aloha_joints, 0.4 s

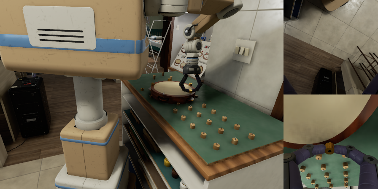R joints 97 49 -130 96 -65 6 -154, 314 -417 946, -19 -6 -98, 33 -95 0, 11, tips 0 -16 130, 0 12 131. L joints 99 55 -116 134 -73 -9 137, 266 320 1005, 0 0 -100, -87 49 0, 126, tips 0 101 126, 0 -101 129. Torso joints 641. Base. Camera -556 -279 1290, 91 13 -40, 15 -99 3
[1.734, 0.958, -2.020, 2.336, -1.270, -0.153, 2.392, 1.00, 0.000, 0.101, 0.126, 0.000, -0.101, 0.129, 1.690, 0.858, -2.268, 1.670, -1.139, 0.110, -2.696, 0.09, 0.000, -0.016, 0.130, 0.000, 0.012, 0.131, 0.641, 0.000, 0.000, 0.000]

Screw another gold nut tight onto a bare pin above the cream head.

[1.734, 0.957, -2.020, 2.336, -1.270, -0.153, 2.392, 1.00, 0.000, 0.102, 0.126, 0.000, -0.101, 0.129, 1.669, 0.852, -2.269, 1.655, -1.123, 0.104, -2.701, 0.00, 0.000, -0.009, 0.126, 0.000, 0.000, 0.124, 0.641, 0.000, 0.000, 0.000]
